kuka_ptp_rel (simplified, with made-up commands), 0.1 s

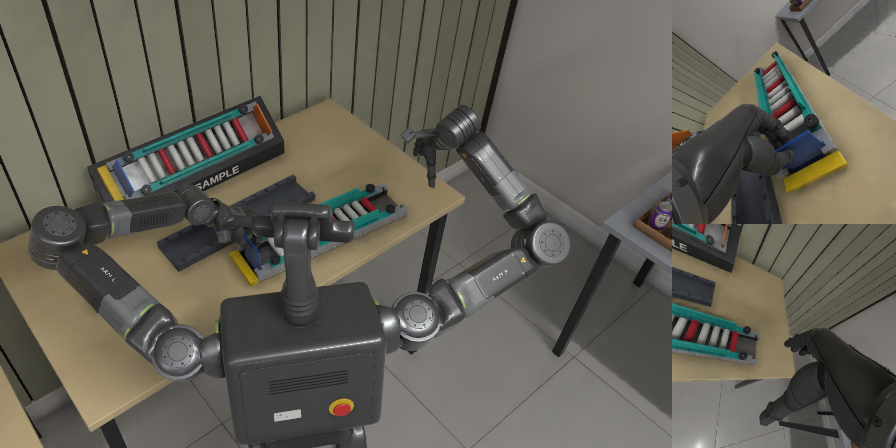R joints 120 71 -72 105 -94 94 -147, 473 -368 267, 0 0 -100, 100 0 0, 96, tips 15 -12 123, 21 106 124, 4 106 125, -13 107 122, -28 104 102. L joints 129 44 -121 116 109 -31 -6, 454 65 84, 3 -8 -100, -38 92 -8, 0, tips 15 -39 124, 24 -54 125, 6 -54 125, -10 -42 56, -22 -41 51. Torso joints 188. Base. Camera -640 95 1260, 69 -15 -71, -19 -98 3

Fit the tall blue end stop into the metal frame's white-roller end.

L: SET_thumb({thumb_x -1.5, thumb_y 8.6, thumb_z 3.0})
L: SET_index({index_x 1.0, index_y -4.0, index_z 2.0})
L: SET_middle({middle_x 0.0, middle_y -4.0, middle_z 2.0})
